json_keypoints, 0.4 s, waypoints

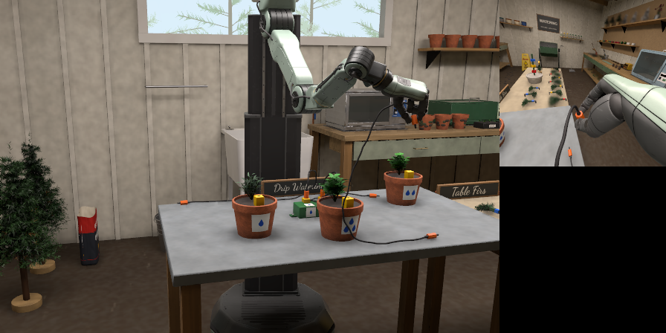R 598 387 395, -41 33 -85, 31 93 21, 3, tips 17 40 148, 22 70 150, 8 54 75, -13 52 67. Base. Camera 1984 -127 543, -98 1 -21, 1 100 0
{"arm": {"points": [647.7, 346.8, 497.3, 594.6, 375.9, 393.0, 601.9, 397.3, 397.8], "thumb": [17.2, 39.7, 148.4], "index": [22.0, 69.8, 149.8], "middle": [8.3, 53.9, 75.3], "ring": [-13.4, 51.5, 67.0]}, "base": [0.0, 0.0, 0.000]}

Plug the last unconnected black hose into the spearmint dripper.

{"arm": {"points": [653.2, 345.9, 498.0, 600.4, 376.6, 394.2, 607.0, 395.0, 398.2], "thumb": [21.7, 52.8, 145.3], "index": [23.5, 59.8, 146.7], "middle": [8.2, 53.4, 76.0], "ring": [-13.4, 50.7, 67.5]}, "base": [0.1, 0.0, 0.000]}
